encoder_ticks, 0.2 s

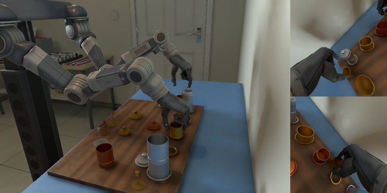R joints -21 53 34 61 -10 -74 -29, 672 -119 87, 0 0 -100, 94 34 0, 25, tips 15 17 124, 15 71 125, 7 44 70, -10 40 62, -22 39 56. L joints -18 49 36 79 -10 -87 -30, 624 201 135, 0 0 -100, -98 21 0, 37, tips 15 -11 125, 15 -82 126, 6 -44 72, -10 -41 64, -22 -39 59. Torso joints 570. Base. Camera 815 -765 458, -34 87 -36, 94 35 -5
1804,2648,2439,2741,1932,1211,1714,25,15,17,124,15,71,125,7,44,70,-10,40,62,-22,39,56,1842,2610,2453,2951,1933,1053,1706,37,15,-11,125,15,-82,126,6,-44,72,-10,-41,64,-22,-39,59,570,0,0,2048

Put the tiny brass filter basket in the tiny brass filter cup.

1832,2647,2442,2780,1949,1164,1679,10,15,22,123,15,65,125,7,43,68,-10,41,61,-21,40,55,1840,2557,2467,2962,1951,1092,1706,37,15,-11,125,14,-82,125,6,-44,74,-10,-41,65,-22,-39,60,570,0,0,2048
